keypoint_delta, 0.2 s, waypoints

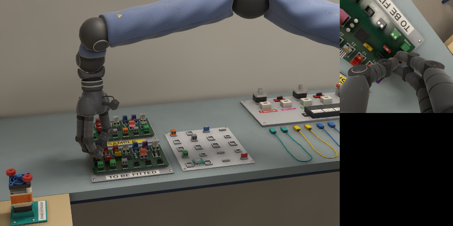R -214 723 1444, 3 99 -16, -58 -12 -80, 0, tips 0 -6 174, 15 8 177, -15 1 175. Base. Camera 774, 0 39 92, 100 1 0

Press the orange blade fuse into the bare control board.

R499504508502499488502498488t500526485i500472484m500482490 B500500500
